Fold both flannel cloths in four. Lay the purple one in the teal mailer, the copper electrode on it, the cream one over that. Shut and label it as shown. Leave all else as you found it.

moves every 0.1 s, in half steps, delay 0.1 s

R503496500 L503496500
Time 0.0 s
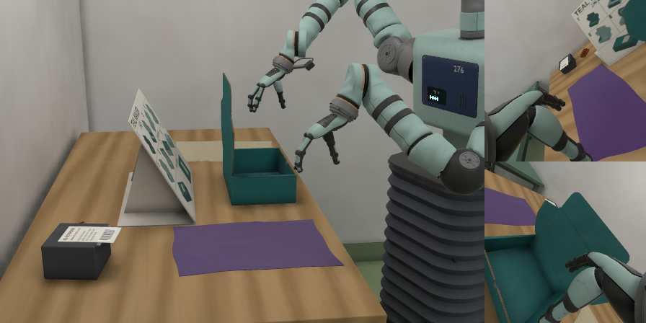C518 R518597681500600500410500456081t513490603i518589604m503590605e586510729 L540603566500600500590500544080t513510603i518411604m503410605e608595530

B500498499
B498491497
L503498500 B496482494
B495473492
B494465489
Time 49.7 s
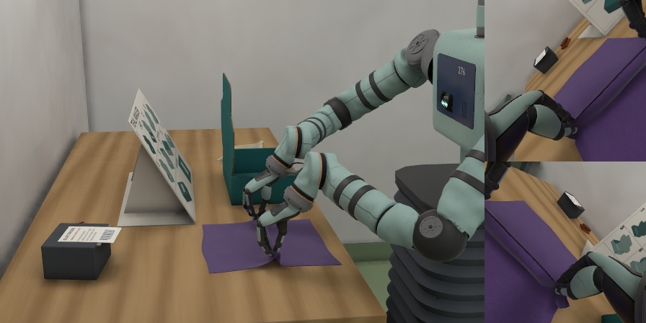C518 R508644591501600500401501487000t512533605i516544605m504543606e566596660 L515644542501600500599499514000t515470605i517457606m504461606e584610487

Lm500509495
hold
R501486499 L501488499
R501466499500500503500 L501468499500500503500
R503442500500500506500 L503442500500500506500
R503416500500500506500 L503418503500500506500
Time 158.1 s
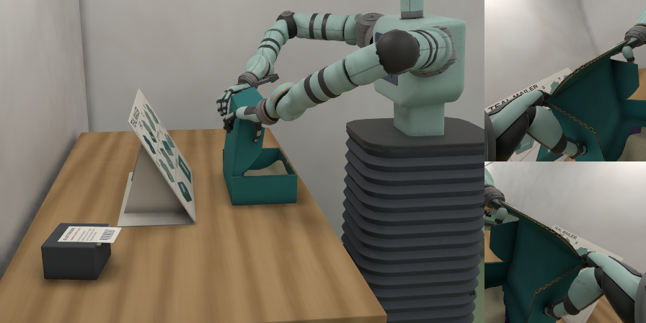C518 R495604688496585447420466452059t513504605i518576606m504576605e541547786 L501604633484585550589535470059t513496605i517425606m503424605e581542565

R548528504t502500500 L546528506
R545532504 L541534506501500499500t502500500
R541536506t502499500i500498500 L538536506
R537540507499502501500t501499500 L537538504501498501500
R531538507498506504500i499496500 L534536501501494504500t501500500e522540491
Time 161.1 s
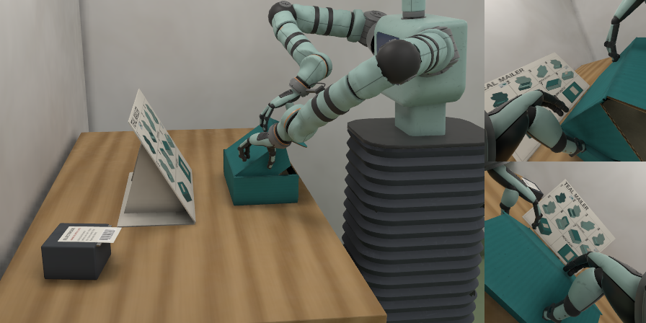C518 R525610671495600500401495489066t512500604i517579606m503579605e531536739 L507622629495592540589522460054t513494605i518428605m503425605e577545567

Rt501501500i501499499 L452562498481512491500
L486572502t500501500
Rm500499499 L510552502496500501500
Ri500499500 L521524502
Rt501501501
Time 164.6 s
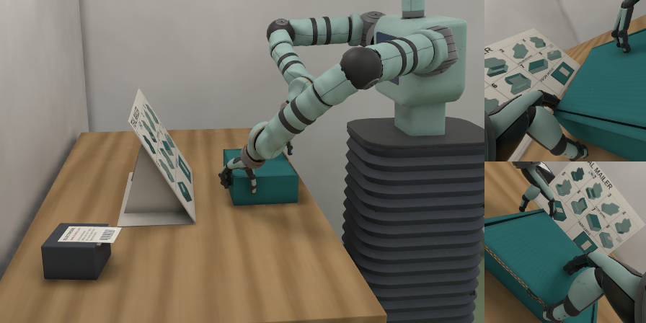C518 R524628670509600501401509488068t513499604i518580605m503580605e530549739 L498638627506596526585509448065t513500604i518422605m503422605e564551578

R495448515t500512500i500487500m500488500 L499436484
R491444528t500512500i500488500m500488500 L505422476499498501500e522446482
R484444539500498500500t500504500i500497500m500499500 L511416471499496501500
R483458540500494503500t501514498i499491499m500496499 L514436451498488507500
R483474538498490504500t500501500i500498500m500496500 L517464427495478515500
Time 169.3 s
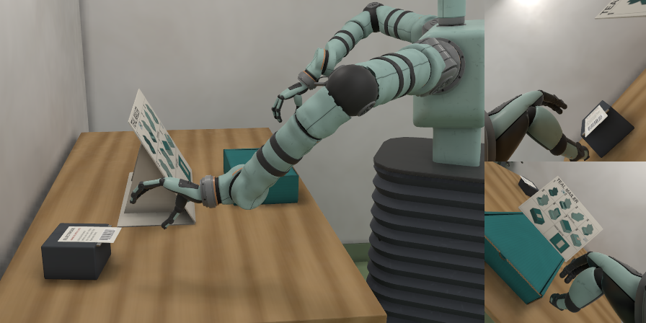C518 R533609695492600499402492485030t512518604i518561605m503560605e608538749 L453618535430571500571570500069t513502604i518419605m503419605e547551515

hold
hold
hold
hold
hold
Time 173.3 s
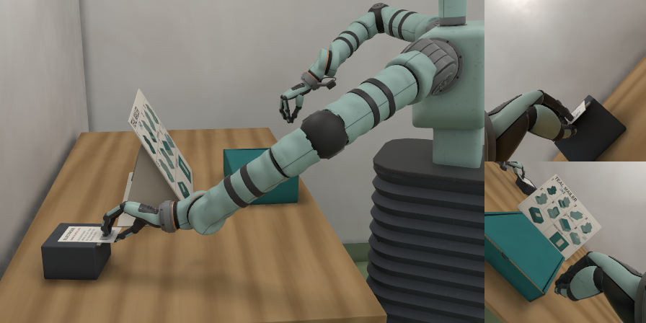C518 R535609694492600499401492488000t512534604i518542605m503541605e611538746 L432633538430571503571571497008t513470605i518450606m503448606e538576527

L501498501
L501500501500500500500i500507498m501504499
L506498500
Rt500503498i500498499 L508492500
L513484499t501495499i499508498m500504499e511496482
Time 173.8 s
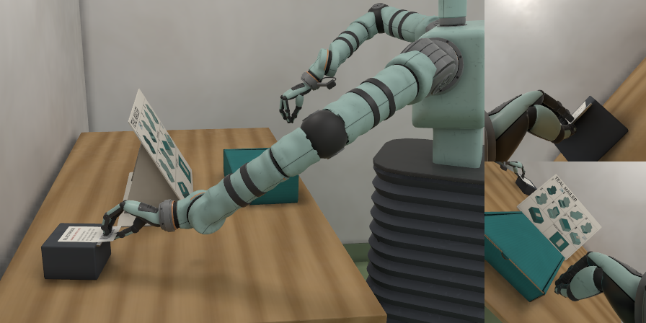C518 R535609694492600499401492488000t512534604i518542605m503541605e610538746 L432632538429570502570571497003t513468604i518453606m504451605e538576527

L518476499t501495499i499509497e519494474
Rt501504499 L528464498t501495498i499510496m500503499e522484465
L535454500501500501500t501493498i500508497m500503499e525476460
L538450500i500505498e528470460
L540446501m500503499
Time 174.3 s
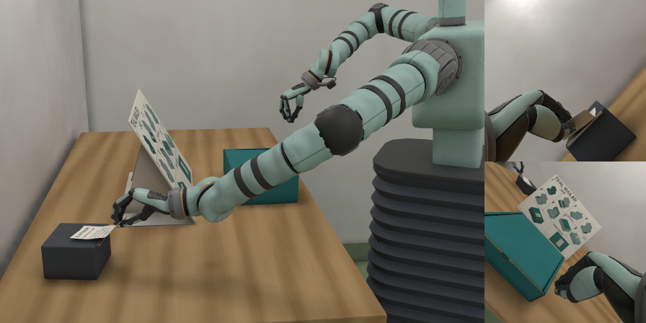C518 R535609694492600499401491488000t512533604i518540605m503541605e611538746 L438624538429570502570571498000t513466603i518457605m504454604e544571518

L540442501i499505498
L541444500t501493498i499506498
Rt501504499 L535452500
L527462500
L516476499
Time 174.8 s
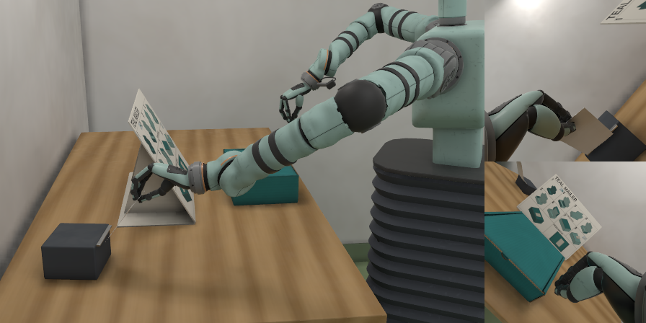C518 R535609694492600499401492488000t512533604i518540605m503541605e610538746 L448611537429570502570571498000t513466604i517457605m503455604e551558508

hold
Lt500492497m500503499
Ri501501500
hold
L504496502
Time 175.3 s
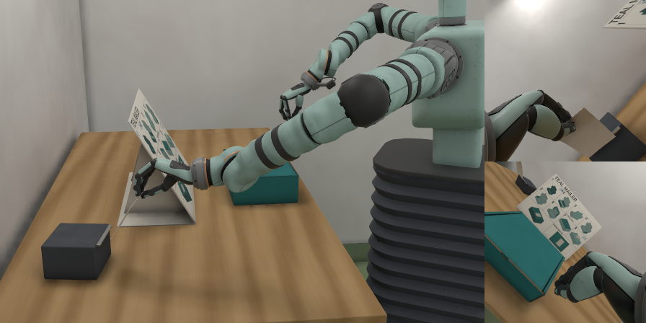C518 R535609694492600499401492488000t512533604i518540605m503541605e610538746 L449609537429570503570571498000t513466604i517457605m503455605e552555507

Rt501503499i500501500 B500499502
B500492510
B501480523
B501468536
B502457548
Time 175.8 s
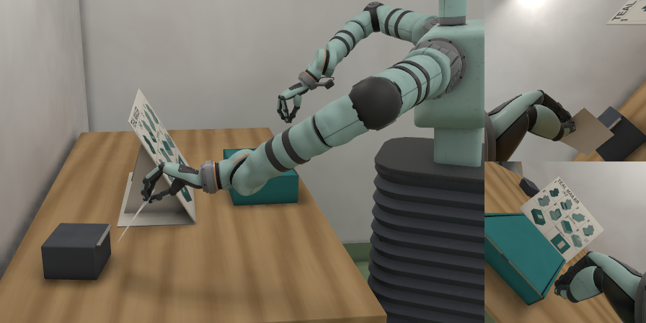C518 R533609694492600499402492483000t512533604i518540605m503540605e608538749 L455610533429571500571571502000t513466604i517457605m503455605e558555508

B503449558
Lm500504498 B504443566
B504439570
B504438571
B504440569
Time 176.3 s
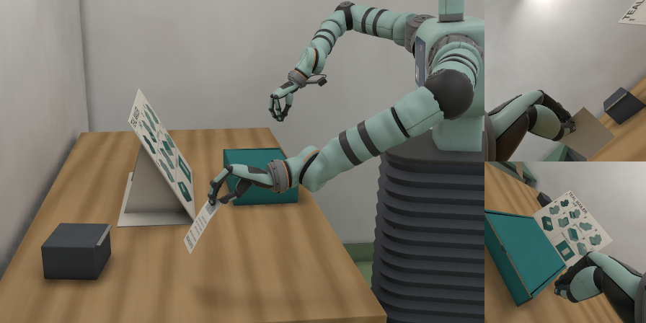C518 R528609699492600496408491463000t512533604i518540605m503540605e587538768 L486609525431570484568571516000t513466604i517457605m503456604e593555522

B504445564
B503452556
B502460546
Rt500503498 B501471533
B501484519
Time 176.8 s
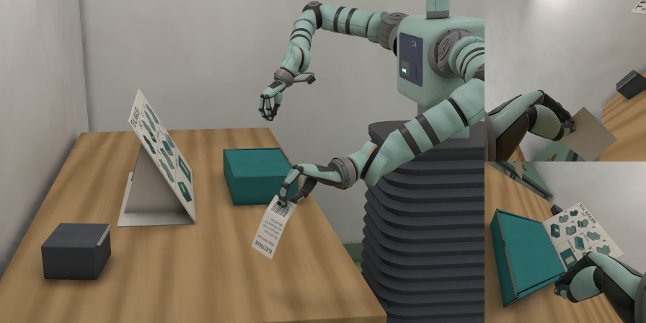C518 R520609701493600494419491441000t512533604i518540605m503540605e562538781 L521609522437570468563571532000t513466604i517457605m503456604e624556544

hold
hold
hold
hold
hold
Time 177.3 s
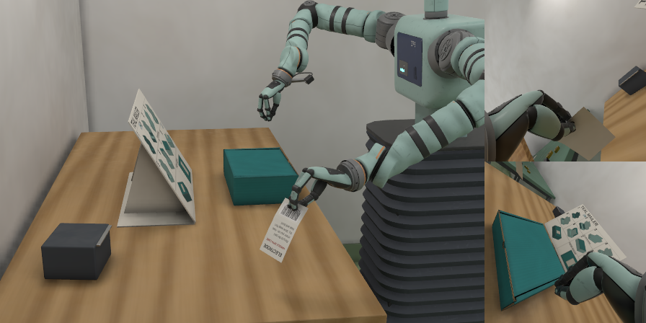C518 R519609699493600495421492440000t512532603i518540605m503540605e558538783 L524610520437571467562571534000t513466604i517457605m503456604e629555547

hold
hold
hold
hold
hold
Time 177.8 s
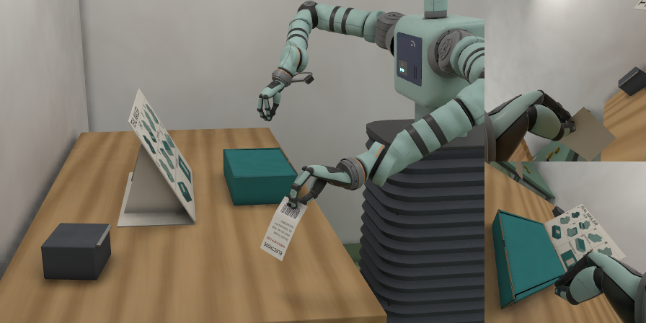C518 R519609700493600495421492440000t512532603i518540605m503540605e558538783 L524609521437570467562571534000t513466604i517457605m503456604e628555547

R497498506500498500500 L498494530499502501500
R491498508500496500500 L494494561498504504500
R488498511501494499500 L490494583498506504500t499493498i500506498m501504498
R485500511501494499500 L487494597498506504500
R485500511501494499500 L485494604498508504500e484522504
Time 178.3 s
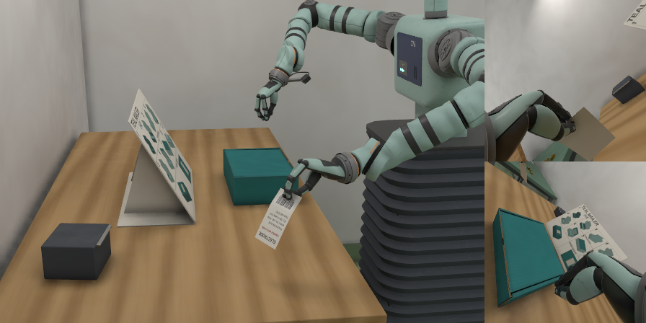C518 R517609701494600495423493437000t511532603i518540605m503540605e558537783 L522609535435569468561573531000t513466604i517457605m503456604e628557547

R485498511501494499500 L484492606498508507500e476526506
R484498512500494500500 L486492606498508507500
R483498511500494500500 L486494606498508504500
R485498511501492499500 L486494606497508506500
R485500511501492499500t501504500 L484494606498508507500e464546517
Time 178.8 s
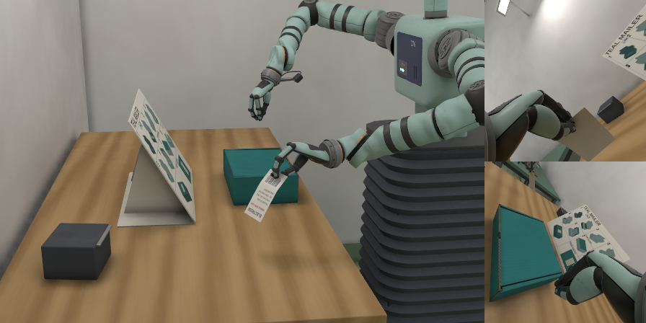C518 R512610704496600496427494432000t511532603i518540605m503540605e558535783 L518608564429565471559576525000t513466604i518457605m504457604e623565549

R483498511501494499500 L485494604500508506500
R483498511501494499500 L485494604498508504500
R484498509503494500500t501504499 L485494604497508506500e459554533
R485498511501494499500 L486494606498508507500e453550538
R485498511501494499500 L488494604498508507500e453548544
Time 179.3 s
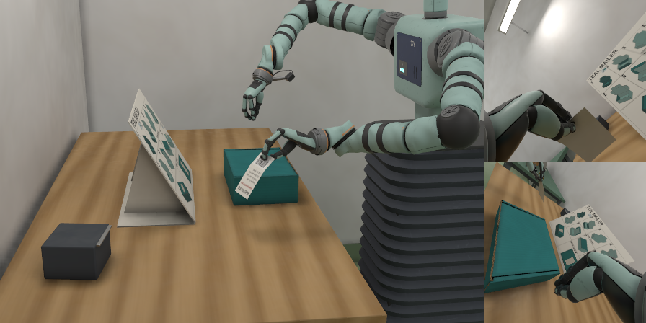C518 R507610707497600498431496427000t512533604i518540605m503540605e558533781 L513607594424560475557580520000t513466604i518457605m504457604e612580556

R485500511500494500500 L485494604498508504500e452546548
R484498509500494500500 L485494604498508504500e451544554
R484498509503494500500e493498490 L485494604498508507500e451540559
R484498509503492500500e495502491 L487494603498508507500e453536563
R484498509501492499500e496510496 L487494603498508504500e454532565
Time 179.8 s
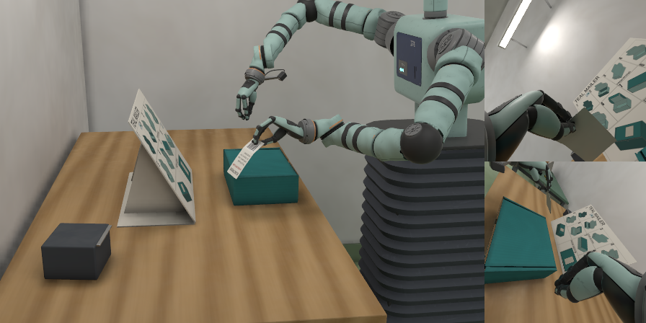C518 R502610710498600499436498423000t512533604i518540605m503540605e557532779 L508606623419555479553583515000t513466604i518457605m504457604e599593571

R486498508501494499500 L488494604498510504500e455526569
R486498508501494499500 L488494604498510507500e458520572
R486498508501494499500 L488494601498508507500e458514575
R487500504500494500500 L494496599498508504500t500492497i500505498e463512575
R495506483500496500500 L518504587500506503500e485520563
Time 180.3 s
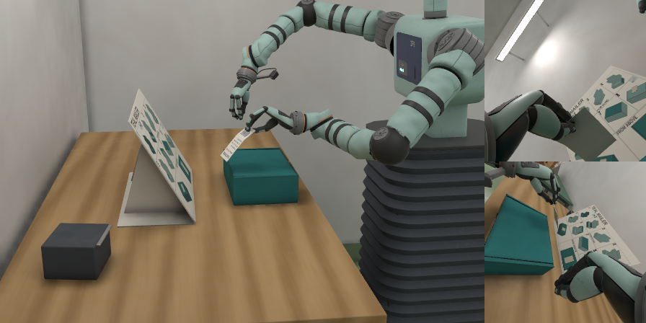C518 R497611712500600500441500419000t512533604i518540605m503540605e556535779 L504605652415551484550586509000t513466604i518457605m504457604e587600591

R503508456 L546518570e507530551
R508510438501498501500 L555528547e520532536
R512514428 L551538529e525528523
R512516428 L539544516
R511516432 L530544505
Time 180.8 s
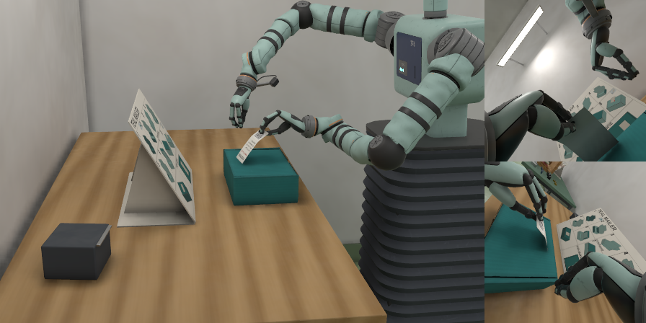C518 R497615698500600500443500418000t512533604i518540605m503540605e551537770 L515613668415550486549587508000t513466604i518457605m504457604e589608604

R509516434 L525542501
R511516432 L524540502
R511516432e485502434 L521536502
R512516434e488506437 L517532501
R512512448 L511524500
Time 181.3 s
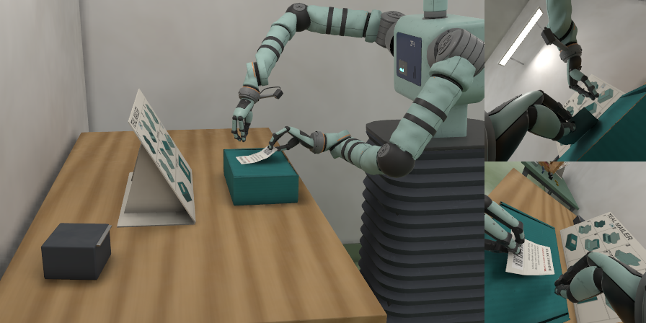C518 R499621679500600500443500418000t512533604i518540605m503540605e546537753 L521624668415550486549587508000t513466604i518457605m504457604e595613606

R507508466 L506514500
R505504485 L503506500
R503500497 L503500500
hold
hold
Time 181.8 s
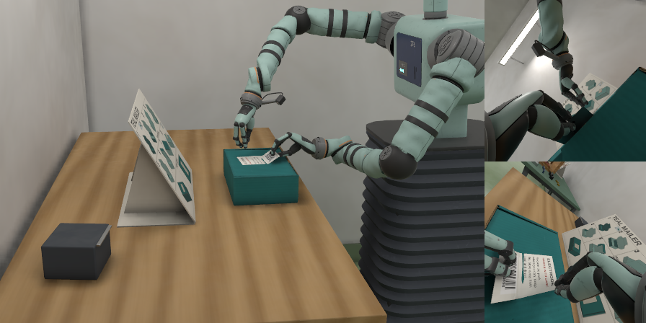C518 R500623673500600500443500418000t512533604i518540605m503540605e544539746 L522628668415550486549587508000t513466604i518457605m504457604e597614607

R505506482 L499498501500508500500e486486488
R507514466500502500500 L497498503500516500500
R505520468 L497498500
R505526476 L499498499500504500500t501493497
R503524489 L499498501
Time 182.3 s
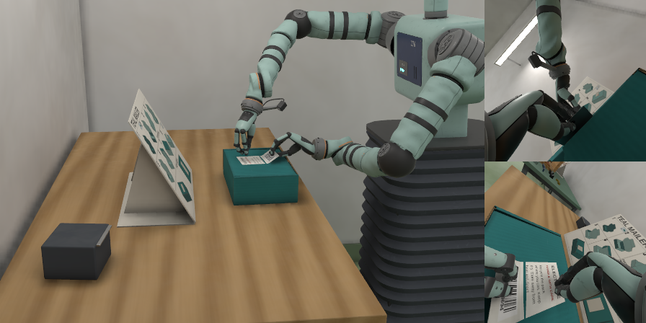C518 R501627666500600500442500418000t512533604i518540605m503540605e544542740 L522628669414550492550587505000t513466604i518457605m504457604e595612603

R503520497
R501512501t500503499
Rt502515494i499493497m501496498
Rt504526486i498485491m501492495
Rt505532481i497481488m501490494
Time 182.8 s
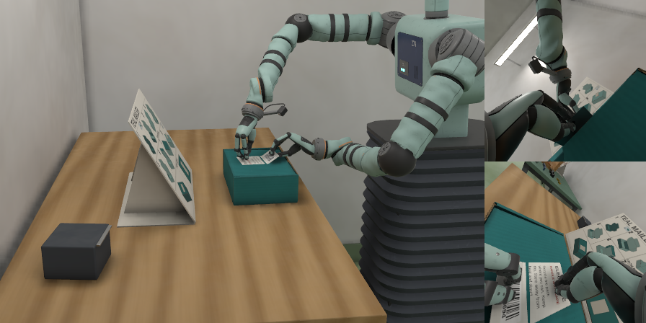C518 R501629666500600500442500418000t511534604i518539604m504539604e544545738 L522628669414550492550587504000t513466604i518457605m504458604e594611603

R500510500t506531482
Rt506528484i498483490m501492495
hold
hold
R503494500
R508482503
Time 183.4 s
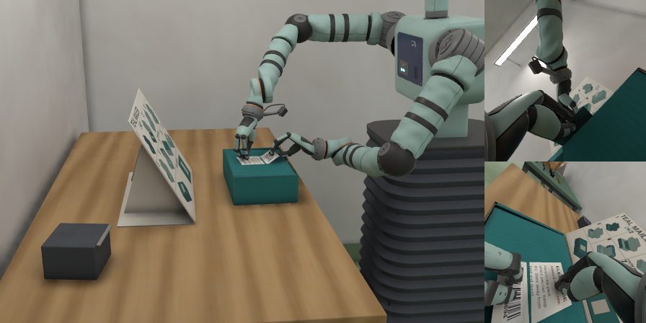C518 R501630666500600500442500418000t511539602i517536603m503538603e544545738 L522628669414550493550587504000t513466604i518457605m504458604e594611603

R523478504i498483490e503470509
R538484506e503468506
R538496506
R528508504
R517516503
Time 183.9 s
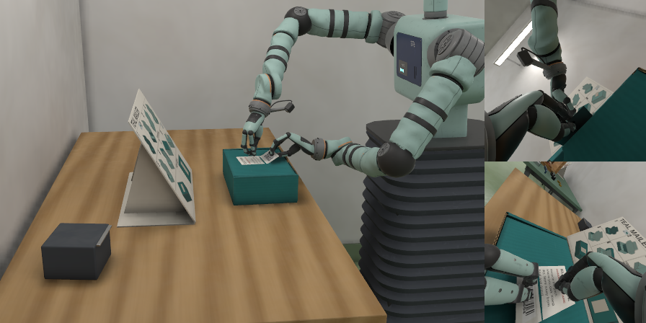C518 R506627666500600500442500418000t510540602i517537603m503539604e544540740 L522628669414550493550587505000t513466604i518457605m504458604e594612603

R507520502
R503512500t505520490i498487493m502494497
Rt503513494i500493496m501497499
Rt505522487i499487492m501493496
Rt506526483i499483489m500491495
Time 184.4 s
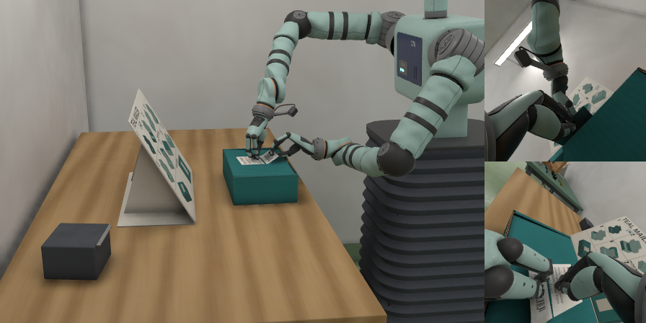C518 R509630667500600500442500418000t511539602i517537604m504539604e544543741 L522628669414550493550587504000t513466604i518457605m504458604e594611603

Rt508527484
Ri499483490
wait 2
Lt501494499i499504499m500502499
Lt500498500i500501500m500501500
Lt500501500i500499500m500499500
Lm500499500
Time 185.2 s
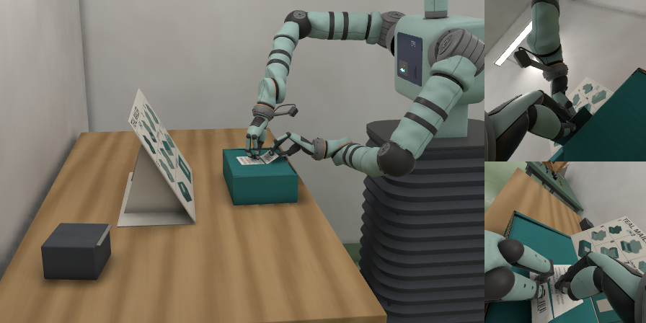C518 R509630666500600500442500418000t511541602i517536603m503539603e544543741 L522628669414550493550587505000t513466604i518457606m504457604e594611603

Lt500502500i500498500m500498500
Lt500503500i500497500m500497500
Lt500507500i500492500m500493500
Lt500509500i500492500m500492501
Lt500509500i500493500
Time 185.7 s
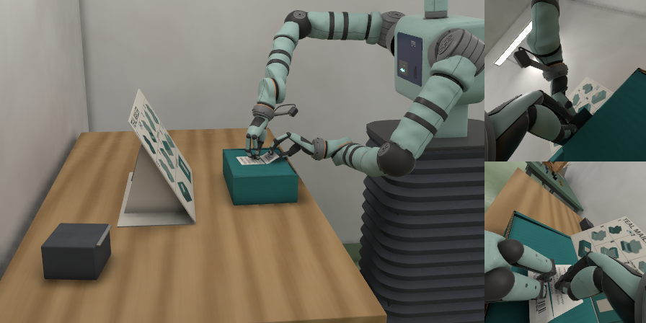C518 R509630666500600500442500418000t511541602i517536603m503539603e544543741 L522628669414550493550587505001t513469604i518454606m504455604e594611603

Lt499508500m500496501
L503498500t499509501
hold
Lt499509502
hold
Lt499510502
L503500500
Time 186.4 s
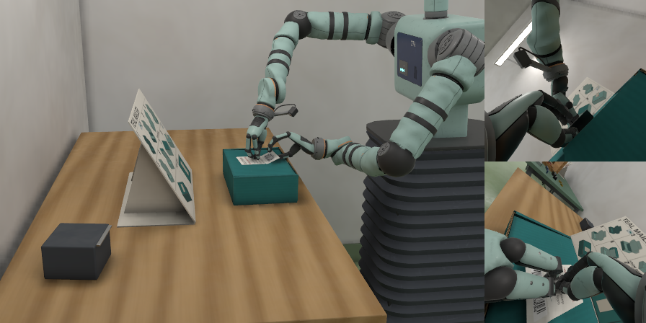C518 R509630666500600500442500418000t511541602i517536603m503539603e544543741 L522627669414550493550587505015t513475604i518446606m504447605e594611603

L503492500
L503484500t499510501
L511484500
L524484502
L541482506t499500500
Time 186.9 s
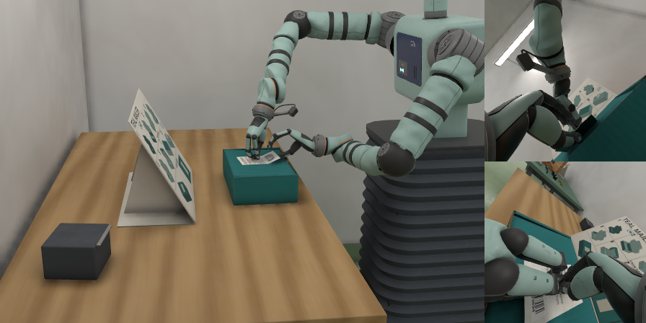C518 R509630666500600500442500418000t511541602i517536603m503539603e544543741 L523625669414550493550587505024t513484605i518446606m504447605e594611603

R503504503 L549482503t500493500
R504492502 L553474489t500491500e522504480
R508478503 L550462472e518496464
R523468504i498484490 L537454452t500496499e516488447
R537470504 L522448436e514476435
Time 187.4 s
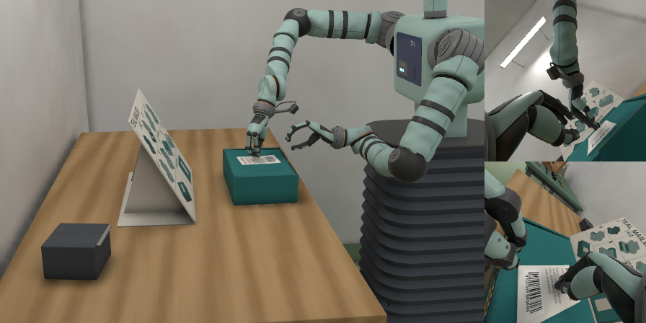C518 R510627667500600500442500418000t511541602i517536603m503540604e544541742 L536618665414551493550586505017t512476605i518446606m504447605e600613597

R544486506 L507444425e510464428
R544502506 L497448426e507458431
R528514504 L496470455
R513520502 L499488487
R507524502t505519489i498488493m501493496
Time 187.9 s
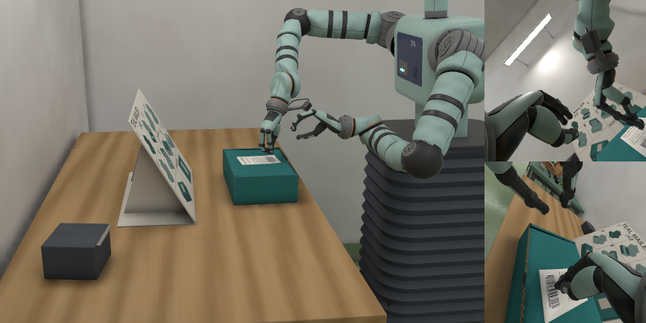C518 R519627668500600500442500418000t511541602i517536603m503540604e544541747 L537607649414550493550586504016t513475604i518446606m504447605e603605580

R503522503t503512494i500493497m500496498
R501512501t502504498i501499500m500499500
Rt501497500i503503501m500502502
R501504501t502497500i505503501m500502502
Rt500497500
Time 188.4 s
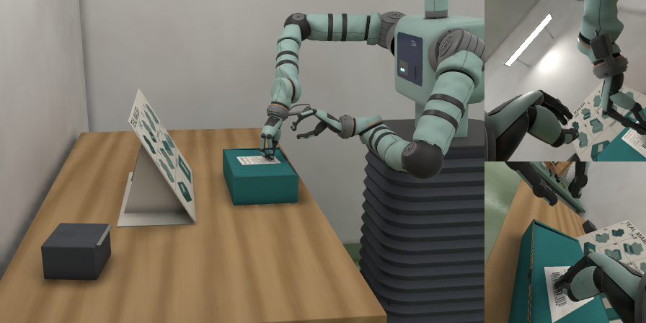C518 R520630668500600500442500418000t510540602i518538604m503540604e544545747 L537606649414550493550587505016t513475604i518446606m504447605e603605580

Rt499497500
Ri502504501m499503502
hold
Ri502505502m499504503
Rt498498500i502505502
Rt498497500m499504503
L500500500
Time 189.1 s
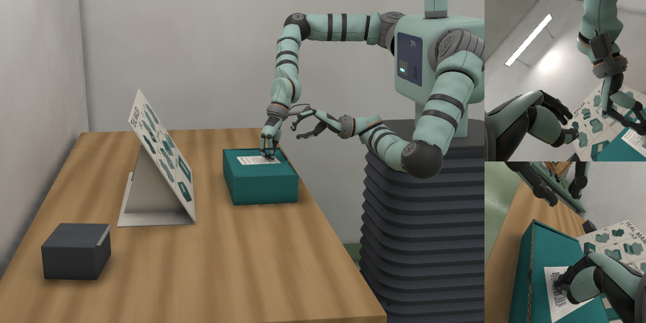C518 R520630668500600500442500418000t511538601i519538604m503539604e544545747 L537606649414550493550587505016t513475604i518446606m504447605e603605580

hold
Ri502504501 L501498499
Rm498504503
hold
Rt499497500i502504502
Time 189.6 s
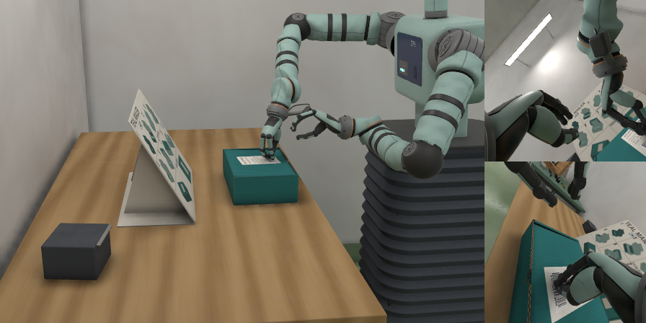C518 R520630668500600500442500418000t511537601i520538604m502539604e544545747 L537607649414550493550587505016t513475604i518446606m504447605e603605580

R503500503t499495501i502506503m498507504 Lt500506500i500494500m500493500
R501490501t498484502i503515504m498517505 Lt500511500i500488500m500488500
R503472509499502501500t498473502i502526503m497529504 L500496497t500516500i500484500m500484500
R506454521497506503500t500473501i499528501m499526501 L500494492499500496500m500488500
R513442543496514504500t501482500i498521499m500515499 L499490484500502492500
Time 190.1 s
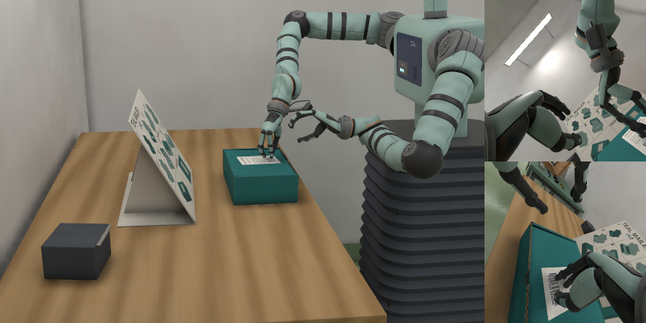C518 R520626669499600499441499419025t509519603i523555608m500559609e544543749 L536607648414551492550586504040t512487604i518434606m504434605e603605580

R522440564494520505500t502492500i498514498m502509497e519472573 L499486476502502487500
R524440576493524507500t501498501i498508498m503504498 L497484470501502483500
R523440580493526507500t501500501i498502498 L497484467501504483500
R523440580493528507500 L496484466501504483500e501458463
R524440579491528508500 L496486466501502483500e500456465
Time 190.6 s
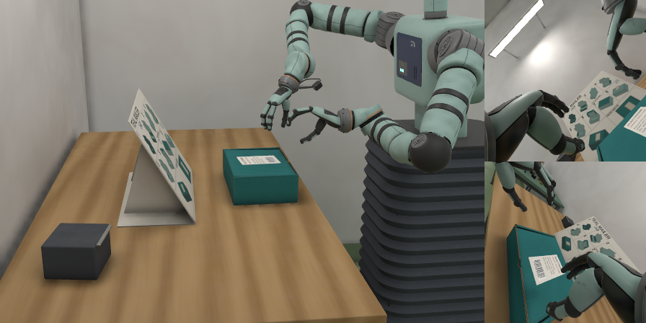C518 R525610688492599493426489434052t511507604i519572606m502571606e551536770 L535604641422562495562578503049t512492604i518430606m503429605e604598572

R522448570493524507500t501500501 L495486472500502486500
R517460553496518504500t502501501i499500499m501499499 L499488479500502489500
R510474531500510503500 L499492487
L500496494500500497500
hold
